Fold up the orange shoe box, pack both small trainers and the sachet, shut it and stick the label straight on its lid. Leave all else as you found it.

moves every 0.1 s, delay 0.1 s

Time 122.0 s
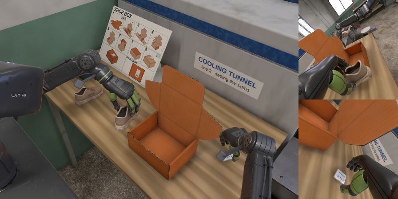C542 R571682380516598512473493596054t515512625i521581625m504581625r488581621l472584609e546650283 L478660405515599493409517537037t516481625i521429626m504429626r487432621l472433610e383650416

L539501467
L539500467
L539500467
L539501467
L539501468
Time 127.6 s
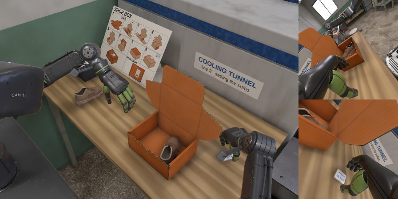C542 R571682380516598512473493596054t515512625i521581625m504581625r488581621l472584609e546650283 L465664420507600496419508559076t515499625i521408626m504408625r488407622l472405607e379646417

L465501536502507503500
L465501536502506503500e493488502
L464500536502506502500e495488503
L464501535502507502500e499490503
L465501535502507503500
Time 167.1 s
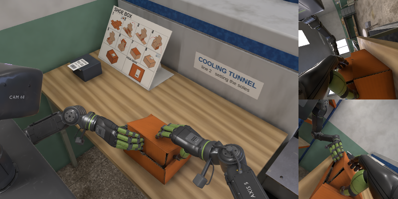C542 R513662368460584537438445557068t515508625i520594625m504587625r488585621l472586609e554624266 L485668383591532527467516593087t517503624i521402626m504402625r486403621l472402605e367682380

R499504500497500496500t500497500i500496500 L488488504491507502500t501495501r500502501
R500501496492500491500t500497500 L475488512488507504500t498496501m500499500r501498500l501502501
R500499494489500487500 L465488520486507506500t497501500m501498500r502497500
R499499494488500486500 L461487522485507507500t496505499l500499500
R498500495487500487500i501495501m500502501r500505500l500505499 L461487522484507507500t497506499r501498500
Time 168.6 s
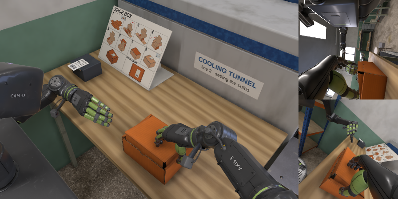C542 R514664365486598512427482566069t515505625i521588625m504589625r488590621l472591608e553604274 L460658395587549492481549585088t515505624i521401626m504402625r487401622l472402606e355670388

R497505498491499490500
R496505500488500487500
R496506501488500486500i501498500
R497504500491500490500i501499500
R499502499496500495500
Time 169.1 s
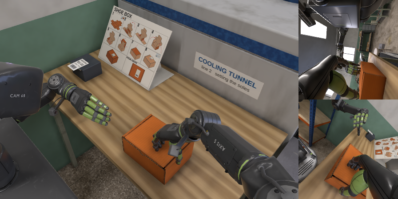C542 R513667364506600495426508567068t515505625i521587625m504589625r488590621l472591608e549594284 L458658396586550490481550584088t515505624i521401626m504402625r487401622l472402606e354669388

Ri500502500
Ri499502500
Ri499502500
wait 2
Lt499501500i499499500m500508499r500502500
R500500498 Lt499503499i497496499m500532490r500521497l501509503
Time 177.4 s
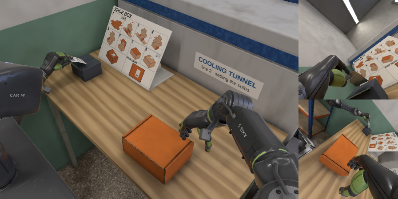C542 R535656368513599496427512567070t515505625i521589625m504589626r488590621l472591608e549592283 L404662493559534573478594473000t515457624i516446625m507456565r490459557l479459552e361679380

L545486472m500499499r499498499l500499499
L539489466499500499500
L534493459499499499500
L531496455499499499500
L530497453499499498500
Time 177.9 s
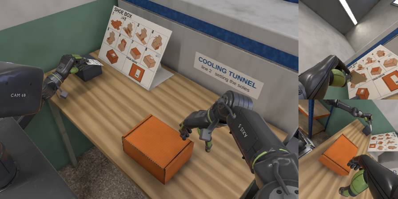C542 R535656368513599496427512567070t515505625i521589625m504589626r488590621l472591608e549592283 L427656477558535573480594472000t515457624i516446625m507454563r490457556l478458551e357681373

L529498453498499498500
L529498453498498498500e496502484
L529498453e502506485
L529497453499499499500e507509485
L529497453498499499500e511511485
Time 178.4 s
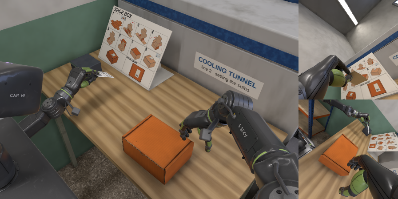C542 R535656368513599496427512567070t515505625i521589625m504589626r488590621l472591608e549592283 L442655452557535574484594469000t515457624i516446625m507454563r490457556l478458551e354682363

L529497453498499498500e517513483
L529498453499499498500e522515479
L529498453499499498500e526516475
L529498453498499499500e529515471
L529498454499499499500e531513470
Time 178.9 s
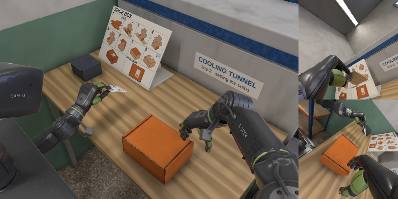C542 R535656368513599496427512567070t515505625i521589625m504589626r488590621l472591608e549592283 L457655430556535575487593466000t515457624i516446625m507454563r490457556l478458551e364690352

L531499456499499499500e526509482
L533501457e522507500
L535503459e522506511
L536504460e526506516
L536503460e531504517
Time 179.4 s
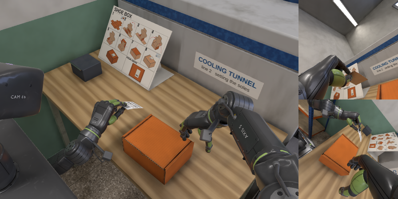C542 R535656368513599496427512567070t515505625i521589625m504589626r488590621l472591608e549592283 L476655404555536576489593464000t515457624i516446625m507454563r490457556l478458551e379695346

L535503459e535503514
L536503459e537503500
L536503459e538502484
L536503459e537500479
L527502468e529498488
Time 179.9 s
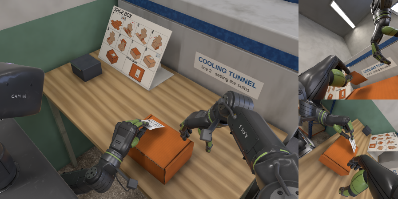C542 R535656368513599496427512567070t515505625i521589625m504589626r488590621l472591608e549592283 L496657382555535576490593464000t515457624i516446625m507454563r490457556l478458551e398697347

L512500485e514499498
hold
hold
hold
hold
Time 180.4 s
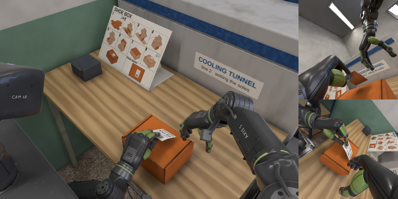C542 R535656368513599496427512567070t515505625i521589625m504589626r488590621l472591608e549592283 L503658374555535576490593464000t515457624i516446625m507454563r490457556l478458551e406696345

L499500500
L498500501
L497500502
hold
hold
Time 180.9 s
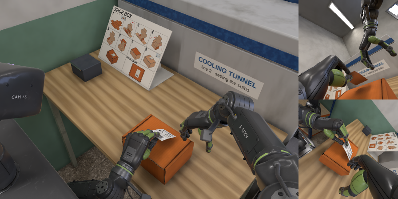C542 R535656368513599496427512567070t515505625i521589625m504589626r488590621l472591608e549592283 L503658374555535575489593464000t515457624i516446625m507454563r490457556l478458551e405696345

hold
R489503508t500510500i500488500m500488500r500488500l500492501 L500506498504500499500
R479506517 L501512497508499498500
R474508522t500509500i500496500m500495500r500495500l500494500 L500513499
R474508521t500502500i500498500m500497500r500498500l500496500 L499511501502500499500
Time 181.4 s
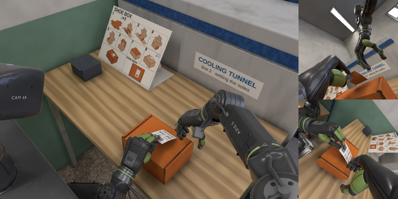C542 R530658372513599496427512567051t515513625i521579625m504579626r488579621l472583609e548592287 L503662374555529578491595471000t515457624i516446625m507454563r490457556l478458551e404696347

R475508520t500502500i500498500 L499510499
R477508518i500498500r500498500 L499509498
R485512511t500507499i500495499m500498499 L499505499
R493515503t500501500i500499500m500500499
R498514499t500499500m500501500
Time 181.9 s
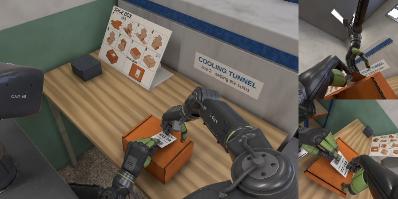C542 R520664381513599496427512567042t515518624i521575625m504576625r488578622l472580609e544593298 L503666373556528578491595471000t515457624i516446625m507454563r490457556l478458551e402696348

R499511498
R499509499i500501500
R499510499500501500500
hold
R501509498i500504501 L499499500
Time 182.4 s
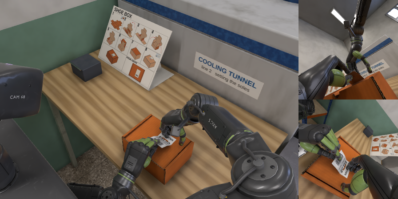C542 R519667381512599498427510568043t515516625i521574624m504576625r488578622l472580609e545595299 L503666373556529578491595471000t515457624i516446625m507454563r490457556l478458551e402696348

Ri500505502
Ri500506502m500503501
Ri500507502 Lt501493498i501508497
R501508498i500508501 L499498500t500498499i500503499
R501507498 L500497501t500501500i500499500
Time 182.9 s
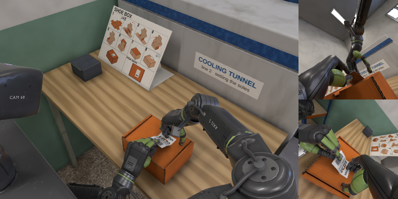C542 R519667381511599498427510568044t515516625i521574625m504577625r488578622l472580609e545596298 L503666373556528578491595471000t515457624i516446625m507454563r490457556l478458551e402696348

Ri501509501 L500497501t500503500i500497500
R500506499 L499497501t500504500i499494500
Ri501509501 L499497500t501510500i499492500m500501505r500500503l500502504
L499497499t501510499i499494500m500500504r500501504l500501503
Ri500510500 L498497498t501509499m500500505r500502507l501502505
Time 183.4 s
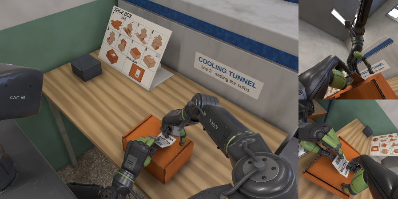C542 R519667381512599498427510568045t515516625i521575625m504578625r488578622l472580609e545596298 L503665374556528578491595471001t514463624i516441625m507455564r490458557l478459551e403696348

L497498497t502506500m500499504r500501504l501501503
Ri500511500 L497499497t502502500m500502505r500500503
L496499496t502498500m500502504r500500502l500500502
Ri500510501 L496499495t502496500m499501503r500500502
Ri500510501m500500501 L496498495t502494499r500500502l500500502
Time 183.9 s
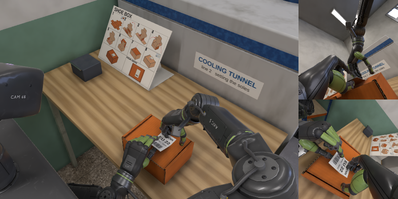C542 R519667381512599498427510568046t515516625i521577625m504578625r488578622l472580609e545596298 L502665373555528578491595471014t515476625i515438625m507457573r490459564l478461557e402697347

L497498496500500500500t502493499
Lt502492499m500500501r500501501l501500501
Ri500510501 Lt502492499r500501501l501500501
Rm499500500 Lt501493499
Lt501494499
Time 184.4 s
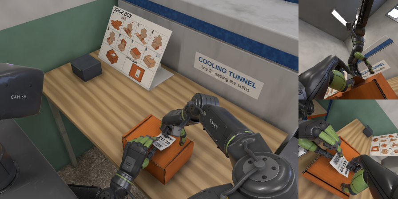C542 R519667381512599498427510568047t515516625i521577625m504578625r488578622l472580609e545596298 L502665372555528578491596472008t516470625i515438625m506457574r490460566l479461559e402697347

Rm499499500
hold
Ri500509501m501500500 Lt500496499
hold
hold
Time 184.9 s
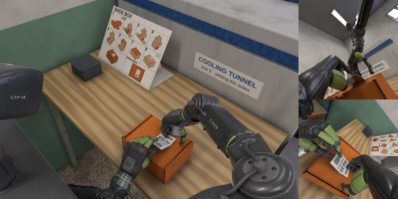C542 R520667381512599498427510568046t515516625i521578625m504577625r488578622l472580609e545596298 L502665372555528578491595472006t516468624i515438625m506457574r490460566l479461559e402697347

hold
Lt500498499
L498499500
Lt499499499
Ri500508501
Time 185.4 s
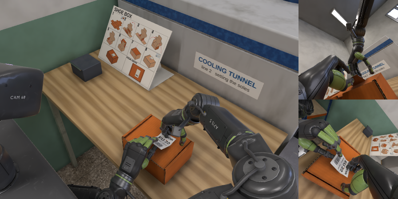C542 R520667381512599498427510568047t515516625i521578626m504578625r488578622l472580609e545596298 L502664372555528578491595472005t516467624i515438625m506457574r490460566l479461559e402697347

hold
hold
Lt499499500
Ri500508500
Lt499500500
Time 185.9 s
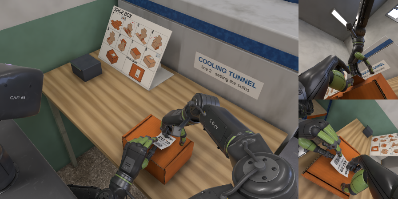C542 R519667381512599498427510568046t515516625i521578626m504578625r488578622l472580609e545596298 L502664371555528578491595472005t515467624i515438625m506457574r490460566l479461559e402697347

Lt500501500
hold
Lt500501500
hold
hold
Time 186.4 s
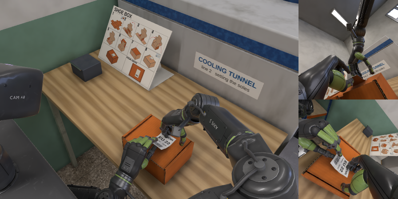C542 R519667381512599498427510568047t515516625i521578625m504578625r488578622l472580609e545596298 L501664371555528578491595472006t515468624i515438625m506457574r490460566l479461559e401697347

hold
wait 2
Ri500507501
hold
hold
L494499496t501507500i500493500
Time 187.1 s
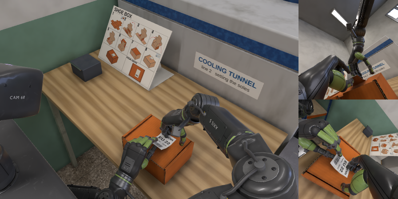C542 R519667381512599498427510568046t515516625i521577626m504578625r488578622l472580609e545596298 L501664371555528578491595472006t515468624i515438625m506457574r490460566l479461559e401697347

Ri500507500 L488498491
R500507499 L478495491e483500499
R499507499 L470492496
R496506496 L469492508499501501500
R493504492 L472493520499501502500
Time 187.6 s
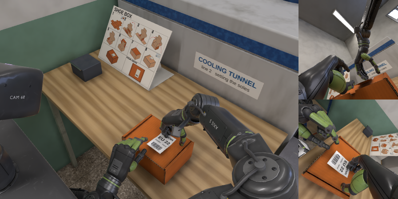C542 R519667381512599498427510568047t515516625i520578625m504578625r488578622l472580609e545596298 L491662368556529578491595471016t515475624i516431625m506456574r490460566l479461559e394697346

R490504489497499499500 L477493534498502504500
R489504488497499500500i502505501 L481494543497503505500e475493531
R489505487i502503501 L483495546497504505500e475491536
R490505487498500500500i503502501 L483494547497504505500e475488537
R490505487497500500500i503500501 L483494546497504505500e475484538
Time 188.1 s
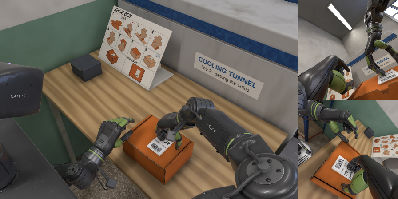C542 R515667376511599497427510568048t515516625i520581626m504578625r488578622l472580609e545593296 L481660389557537573481593468017t515475624i516431625m506456574r490460566l479461559e380694359

R490505487 L483494546497504505500
R490505487497499500500i502498500 L483494546497503505500
R490504486497499500500 L483494546497503505500
R490504486497500500500i501499500 L484495546497503505500
R491502487i501499500 L485495542497503504500
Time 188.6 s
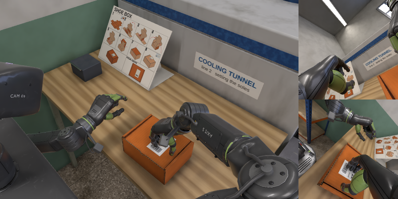C542 R510668371509599494427511568047t515516625i522579626m504578625r488578622l472580609e546591293 L472657414558547567470588464017t515475624i516431625m506456574r490460566l479461559e365681380

R494495491 L490495526498502503500
R500485494499499500500 L496497508
R511474489i499499500
R522471479
R530476471
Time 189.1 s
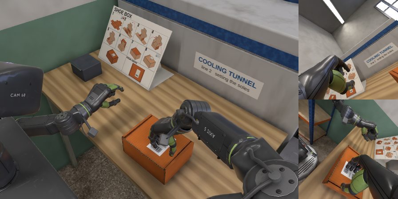C542 R511661366509599493427512568047t515516625i522578626m504578625r488578622l472580609e546588289 L468656424558550564466586463017t515475624i516431625m506456574r490460566l479461559e357670390

R535484467
R537489466499500500500
R537490466
R537489466
R536489466
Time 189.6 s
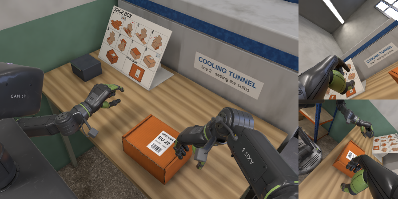C542 R530653348509599493427511567046t515516625i521577626m504578625r488578622l472580609e549590267 L468656423558550564466586463017t515475624i516431625m506456574r490460566l479461559e357670390

R535489466e498506469
R533489469e497505473
R521493481e498503485
Re499500496
R500499500
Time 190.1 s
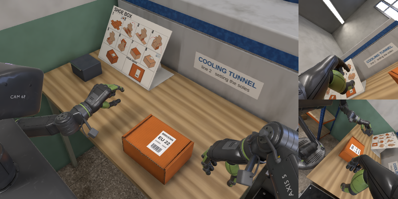C542 R545649335509599493427511568046t515516625i521577626m504578625r488578622l472580609e549594251 L468656423558550564466586463017t515475624i516431625m506456574r490460566l479461559e357670390

hold
hold
hold
L499499498
L499499498
hold
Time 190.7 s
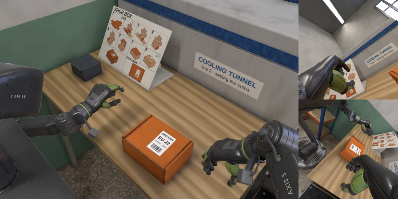C542 R545649335509599493427512567046t515516625i521577626m504578625r488578622l472580609e549593252 L468656423558550564466586463017t515475624i516431625m506456574r490460566l479461559e357670390

hold
hold
hold
hold
hold
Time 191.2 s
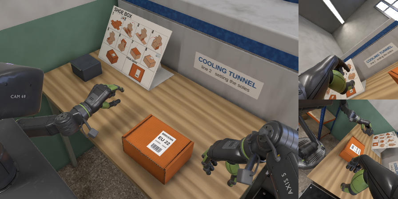C542 R545649335509599493427512567046t515516625i521577626m504578625r488578622l472580609e549593252 L468656423558550564466586463017t515475624i516431625m506456574r490460566l479461559e357670390

hold
hold
hold
hold
hold
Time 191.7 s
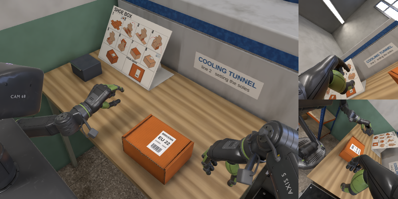C542 R545649335509599493427512567046t515516625i521577626m504578625r488578622l472580609e549593252 L468656423558550564466586463017t515475624i516431625m506456574r490460566l479461559e357670390

done
